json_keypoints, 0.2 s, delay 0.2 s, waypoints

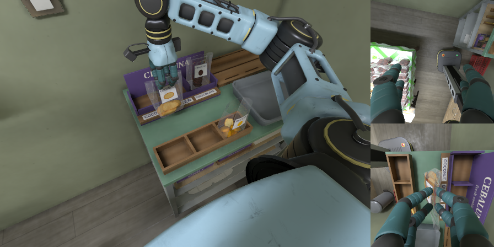R 473 -231 1071, -1 0 -100, 99 -16 -1, 0, tips 19 -6 132, 19 10 134, -19 10 134, -19 -6 134. L 329 319 1221, 0 0 -100, 0 -100 0, 112, tips 19 66 131, 19 -66 131, -19 -66 131, -19 66 131. Base. Head -36 54. Camera 112 -42 1421, 47 -34 -82, -59 -81 0
{"right": {"points": [474.7, -231.0, 1190.7, 463.1, -228.9, 1070.9, 482.9, -232.1, 1070.6], "thumb": [18.8, -6.3, 131.9], "index": [18.6, 9.7, 133.9], "middle": [-18.6, 10.0, 133.5], "ring": [-18.6, -6.4, 133.6]}, "left": {"points": [329.7, 319.3, 1340.7, 329.4, 253.5, 1220.7, 329.5, 385.2, 1220.7], "thumb": [18.6, 66.1, 131.1], "index": [18.6, -66.1, 131.0], "middle": [-18.6, -66.1, 131.0], "ring": [-18.6, 66.1, 131.0]}, "base": [0.0, 0.0, 0.000], "head": [-0.630, 0.951]}

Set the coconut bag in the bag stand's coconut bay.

{"right": {"points": [574.7, -205.2, 1189.6, 564.8, -204.2, 1069.6, 584.5, -207.1, 1069.6], "thumb": [18.9, 5.1, 126.9], "index": [18.6, -10.5, 124.6], "middle": [-18.6, -10.4, 124.1], "ring": [-18.6, 13.8, 123.9]}, "left": {"points": [329.7, 320.0, 1340.5, 329.5, 254.1, 1220.5, 329.6, 385.8, 1220.4]}, "base": [0.2, 0.1, 0.000], "head": [-0.641, 0.947]}
